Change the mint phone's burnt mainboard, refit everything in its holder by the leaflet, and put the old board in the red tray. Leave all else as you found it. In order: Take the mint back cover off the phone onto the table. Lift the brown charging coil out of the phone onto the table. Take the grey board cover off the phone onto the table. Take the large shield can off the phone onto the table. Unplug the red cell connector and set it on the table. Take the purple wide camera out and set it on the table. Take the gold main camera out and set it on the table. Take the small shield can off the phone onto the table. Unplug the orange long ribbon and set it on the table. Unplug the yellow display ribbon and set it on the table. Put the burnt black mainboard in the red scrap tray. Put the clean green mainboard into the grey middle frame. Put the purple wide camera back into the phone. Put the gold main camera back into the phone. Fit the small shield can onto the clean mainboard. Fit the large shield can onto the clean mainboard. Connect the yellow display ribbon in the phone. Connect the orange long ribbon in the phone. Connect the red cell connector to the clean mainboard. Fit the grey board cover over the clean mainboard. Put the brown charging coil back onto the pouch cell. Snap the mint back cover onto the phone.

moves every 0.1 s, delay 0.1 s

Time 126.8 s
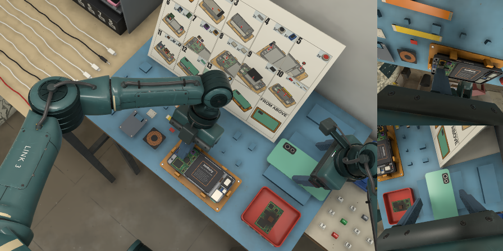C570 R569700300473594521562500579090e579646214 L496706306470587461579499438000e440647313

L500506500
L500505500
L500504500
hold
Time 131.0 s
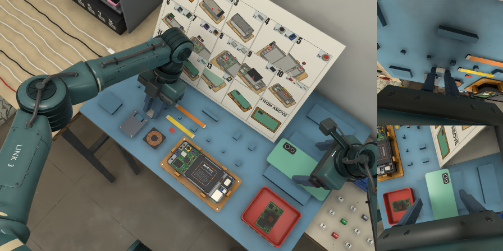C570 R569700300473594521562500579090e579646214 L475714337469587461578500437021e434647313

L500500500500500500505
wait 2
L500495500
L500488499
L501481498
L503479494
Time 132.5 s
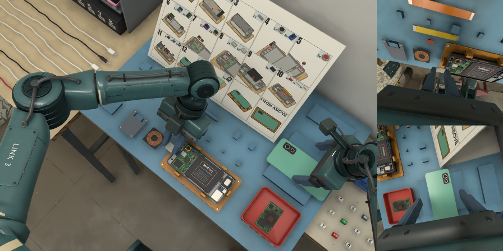C570 R569700300473594521562500579090e579646214 L491704307469587461578500437021e435646314

L510502482
L506503489
L502503495
hold
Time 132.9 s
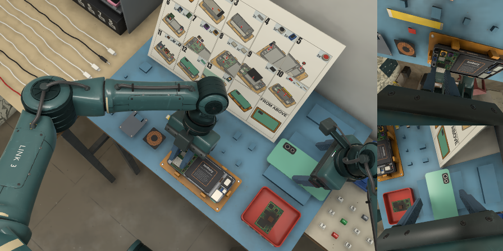C570 R569700301473594521562500579090e579646214 L494705302469587461578500438021e437647313

hold
hold
L500503501
L500505501
L500506501
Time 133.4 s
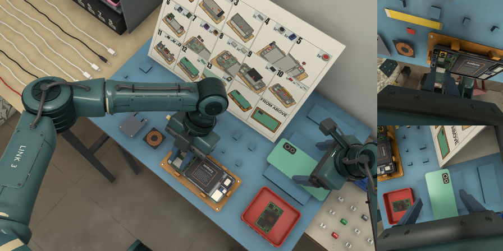C570 R569700300473594521562500579090e579646214 L494706302469586460578500438021e437648313

L500505501
L500504500
L500503500
hold
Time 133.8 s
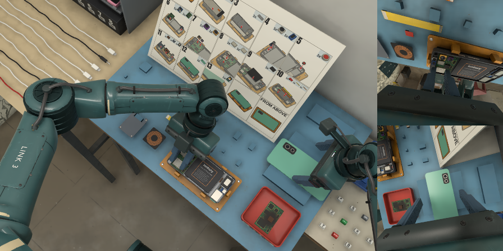C570 R569700300473594521562500578090e579646214 L494708302469587461578500438021e437649313

hold
hold
L500501500500501500515
L500501500500501500504
hold
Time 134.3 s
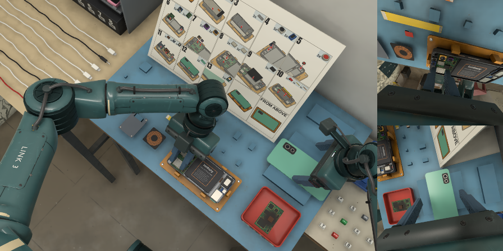C570 R569700300473594521562500578090e579646214 L494708302469587461578500437029e438649313

hold
hold
hold
L500498499
L500493499
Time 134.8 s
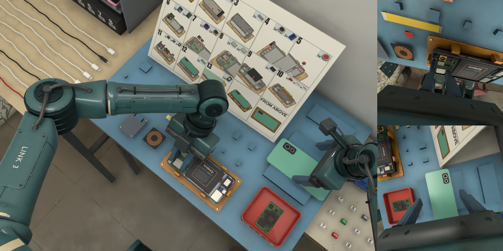C570 R569700300473594521562500579090e579646214 L494708302469586461578500437025e437649313

L499492499
L497497497
L496501496
hold
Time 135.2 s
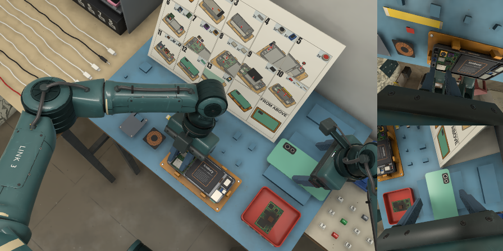C570 R569700301473594521562500579090e579646214 L493706301469587461578500437025e436648313

hold
hold
L500500500500500500475
hold
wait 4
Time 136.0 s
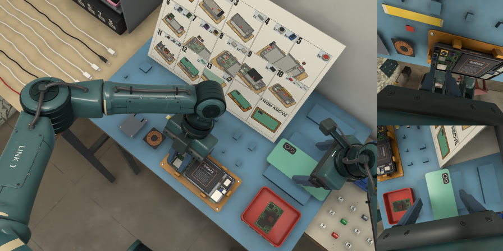C570 R569700301473594521562500579090e579646214 L493706301469587461578500437022e436648313

hold
hold
L500502500
L500504500
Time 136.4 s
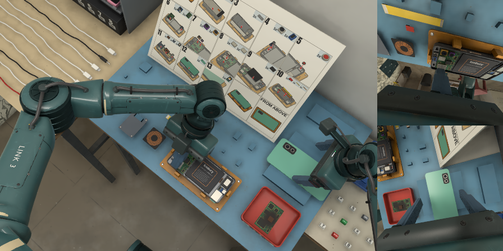C570 R569700300473594521562500579090e579646214 L493706301469587461578500437000e436648313

L500505500
L500505500
L500505500
hold
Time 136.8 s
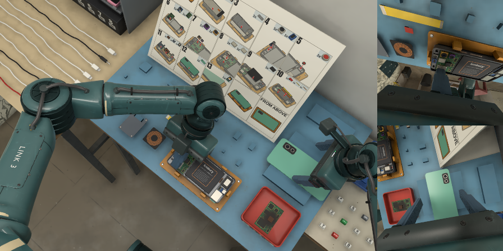C570 R569700300473594521562500579090e579646214 L493707301469587461578500437000e436649313

hold
L500498500
L500493500501498500500
L500491503501492500500
L499494506502485500523
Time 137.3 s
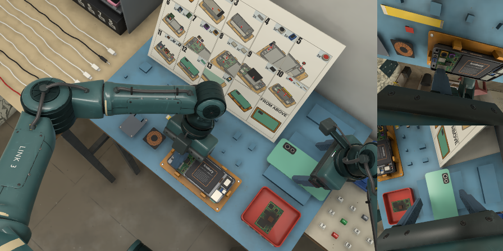C570 R569700301473594521562500578090e579647214 L493706301469587461579500439000e435648313

L498497512502481500500e486495502
L497499516502480500500e485494502
L498499518502480500500
L498500519503481500500
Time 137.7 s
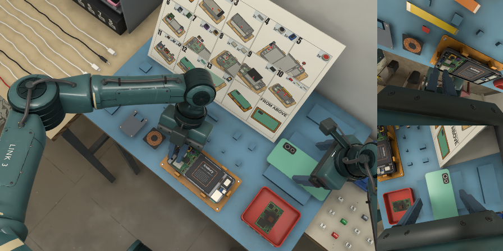C570 R569700301473594521562500578090e579646214 L492705306481588456593502463021e429646314

L497500519503481500500
L497500519502481500500
L497500519502481500500
L497501519502481500500
